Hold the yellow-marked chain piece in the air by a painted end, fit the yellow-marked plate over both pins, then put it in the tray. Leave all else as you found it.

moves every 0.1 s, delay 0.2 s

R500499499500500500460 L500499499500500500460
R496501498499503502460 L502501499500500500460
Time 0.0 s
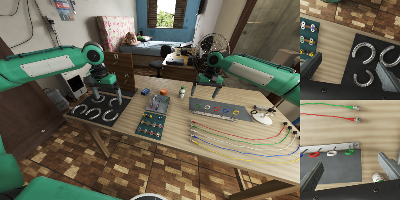C539 R580589369500600499402500518110e633545293 L451577348500600500402500519110e369536304

R489503497498507504460 L504504500500501500460
R477507495496513508479 L508509501500502500476
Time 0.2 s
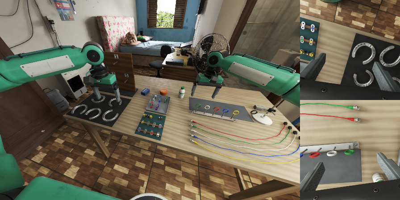C539 R579590369499600499402499520085e633545293 L451578348500600500402500519074e369536304

R464511494493520512500 L511514502500502500500
R456514493491525515500 L513517502500502500500
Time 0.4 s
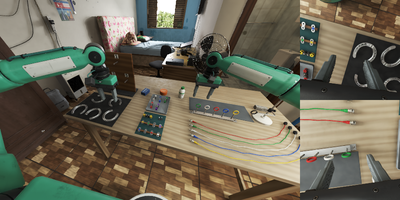C539 R574591368493600496404495529064e632547295 L453580348501600500402501520050e370536306

R452515493491528516500e493518508 L515518503500503500500
R451515493491529517500e495519506 L516519503500503500500
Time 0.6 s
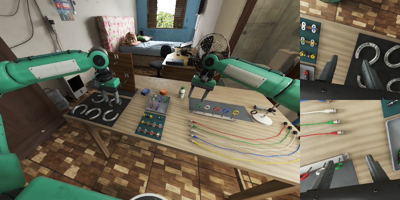C539 R564594367481598491413487547064e630551296 L456584349500600500402500522050e372537308

R451514493491529517500e498523503 L516519502501503500500
R451514493491529517500e499523501 L515519502501503500500
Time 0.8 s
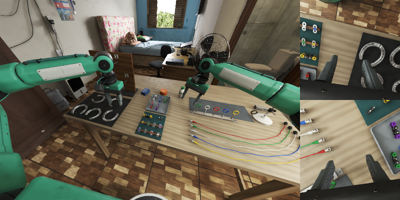C539 R553598365467594490428482567064e629555297 L459588350500600499403500524050e374538311

R451514494491528517500e499524500 L515518503500503500500
R451513495491528517500e498525500 L516519503500502500500
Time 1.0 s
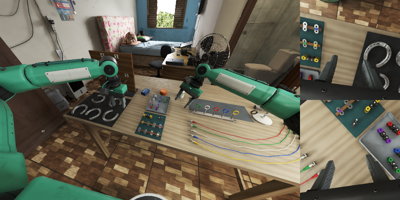C539 R542601364454589492447480582064e629560298 L463593351500600500404500526050e377539313

R452513496491529518500e499523499 L516519503500503500500
R453514496491529517500 L515519502500503500500
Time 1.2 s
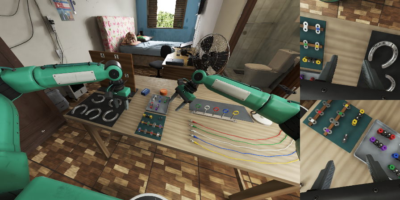C539 R531605363442582497468481593064e629566298 L466598352500600500404500528050e380540316

R454513497492528517500 L514518503501503500500
R459510497493525515500 L513516503
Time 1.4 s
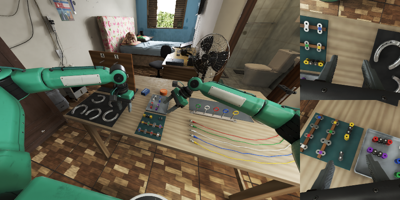C539 R521608362433574505492487599064e628569298 L469602353500600499405500530050e382541319

R468509497494520512500 L511513502500502499500
R477506498496515509500e494504504 L508509500
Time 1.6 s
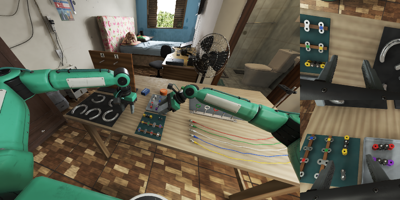C539 R511611361427567514513493599064e627573298 L472606354500600500405500532050e385542321

R485504499498509506500e496501503 L505505500500501500500
R492500499499505503500
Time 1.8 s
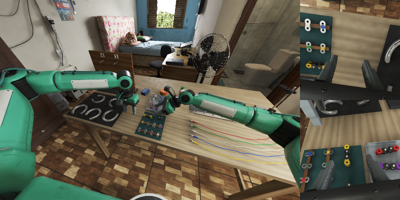C539 R506612361424562521525499597064e626573299 L474608354500600500406500533050e386544322

R498500499500502501500 L501500499
hold
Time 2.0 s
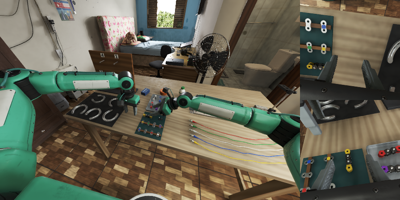C539 R504613361424561523529500596064e626573299 L475609354500600500406500534050e387544323

hold
hold
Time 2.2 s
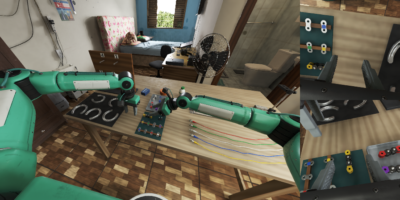C539 R504613361424560523529500596064e626573299 L475609354500600500406500534050e387544323

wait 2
R501498498 L500498498
hold
R500498498
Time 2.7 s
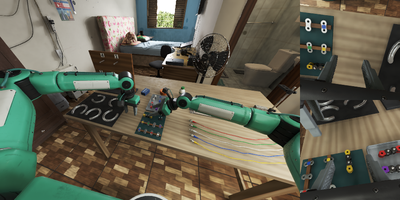C539 R504613361424560523529500596064e626573299 L475609354500600500406500534050e387544323

hold
hold
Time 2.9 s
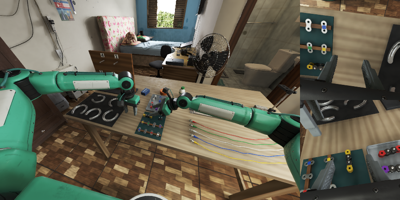C539 R504613361424560524529500596064e626573299 L475609354500600500406500534050e387544323

R499503498500500500462
R497508497
R496515497500499500500
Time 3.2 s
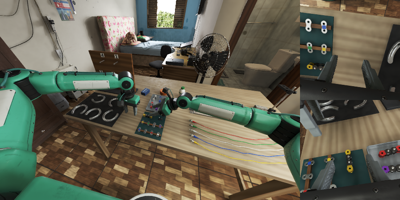C539 R504613361424560524529500596063e626573299 L475609354500600500406500534050e387544323

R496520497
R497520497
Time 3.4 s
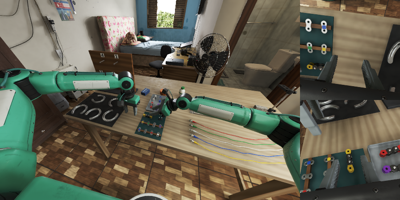C539 R503615360424560523529500596026e625575299 L475609354500600500406500534050e387544323

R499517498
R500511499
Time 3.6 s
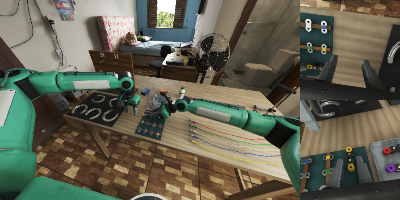C539 R502620359424560523528500596026e624578299 L475609354500600500406500534050e387544323

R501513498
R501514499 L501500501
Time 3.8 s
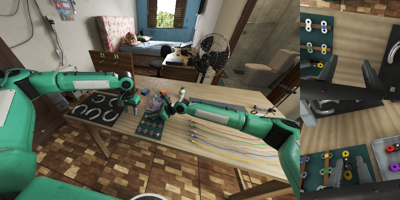C539 R502622360423559523528500596026e624579299 L475609354500600500406500534050e387544323

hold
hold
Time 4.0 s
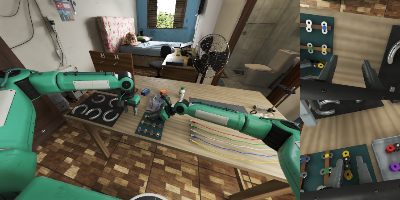C539 R502622360422558523528500596026e624580299 L475609354500600500406500534050e387544324

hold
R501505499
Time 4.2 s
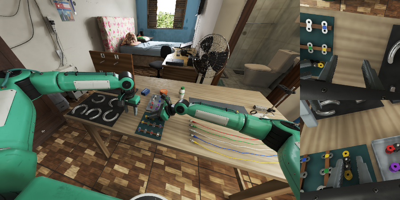C539 R502622360422558523528500596026e624580299 L475609355500600500406500534050e387544324

R502498498
R506494493500499498500e505490499
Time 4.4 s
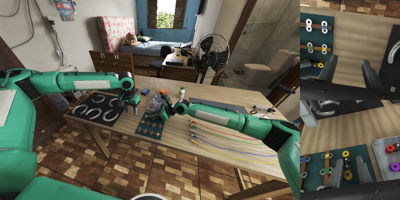C539 R502622360422558523528501596026e624580299 L475609355500600500406500534050e387544324

R511493488 Le501496500
R510501490501499499500
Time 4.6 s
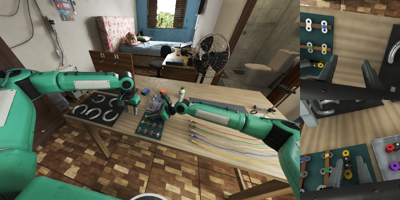C539 R502621359423560522528501596026e626578298 L475609354500600499406500534050e387544323

R504510495
R501512499
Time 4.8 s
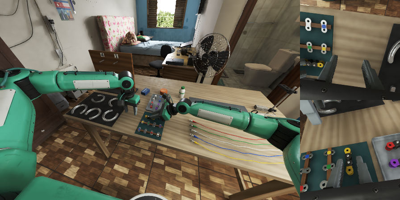C539 R505620356423560522528500596026e628577297 L475608354500600500406500534050e387542323

R500508500
R500503499 L500499499
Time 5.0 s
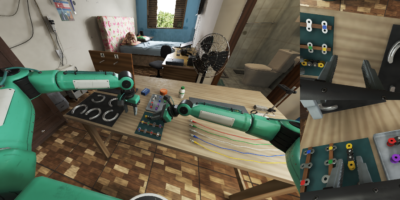C539 R506623356423560522527500596026e628579296 L475608354500600500406500534050e387543323

hold
hold
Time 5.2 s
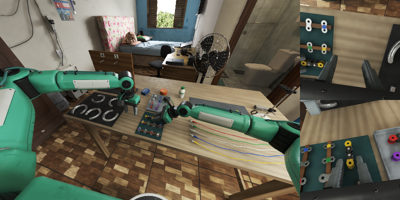C539 R506625356423560522527500596026e628579296 L475609354500600500406500534050e387542323

hold
R500499499500500500474
